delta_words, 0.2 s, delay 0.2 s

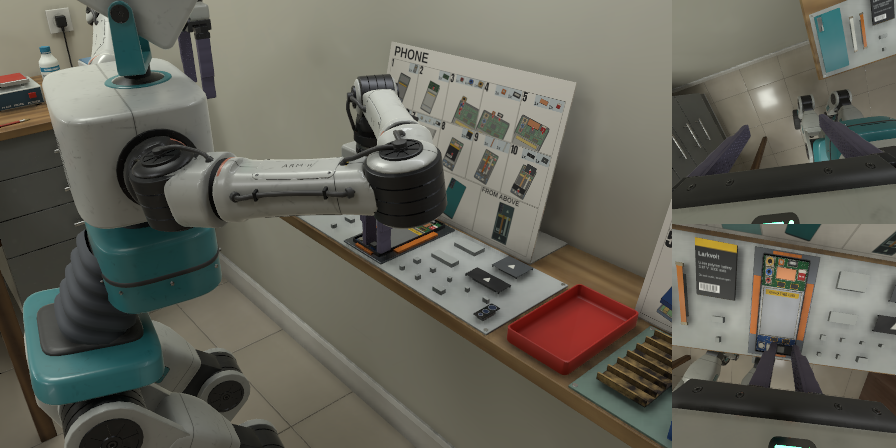R 48 544 951, 0 100 0, 60 0 -80, 27. L -299 351 1295, 0 100 0, 45 0 -89, 128. Base. Camera 569, -2 47 88, 100 4 0

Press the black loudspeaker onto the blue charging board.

R right 0 open 5 L right 0 B500500500
